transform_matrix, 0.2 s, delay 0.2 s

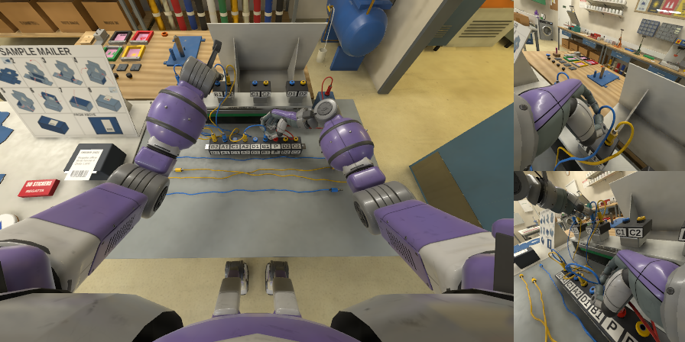R 515 -23 68, -34 65 -68, 88 47 2, 0, tips 21 38 103, 19 55 105, 7 44 63, -10 42 56. L 688 139 178, 62 -42 -67, -57 -82 -1, 0, tips 19 -38 104, 19 -56 106, 7 -44 65, -10 -41 58. Base. Head 0 63. Camera 115 0 560, 46 0 -89, 0 -100 0
right matrix: -0.332 0.881 -0.338 0.515 0.590 0.473 0.654 -0.023 0.736 0.018 -0.677 0.068; gripper: 0.000; thumb: 0.021 0.038 0.103; index: 0.019 0.055 0.105; middle: 0.007 0.044 0.063; ring: -0.010 0.042 0.056
left matrix: 0.546 -0.568 0.615 0.688 -0.386 -0.823 -0.417 0.139 0.743 -0.010 -0.669 0.178; gripper: 0.000; thumb: 0.019 -0.038 0.104; index: 0.019 -0.056 0.106; middle: 0.007 -0.044 0.065; ring: -0.010 -0.041 0.058
base: 0.000 0.000 0.000
head: 0.001 1.100

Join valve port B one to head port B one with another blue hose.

right matrix: -0.320 0.880 -0.350 0.512 0.599 0.474 0.645 -0.027 0.734 -0.003 -0.680 0.065; thumb: 0.019 0.045 0.102; index: 0.020 0.049 0.104; middle: 0.007 0.045 0.063; ring: -0.010 0.043 0.055
left matrix: 0.561 -0.566 0.605 0.687 -0.385 -0.825 -0.415 0.140 0.733 0.000 -0.680 0.167; thumb: 0.018 -0.040 0.104; index: 0.019 -0.053 0.106; middle: 0.007 -0.045 0.063; ring: -0.010 -0.042 0.057
head: 0.003 1.097
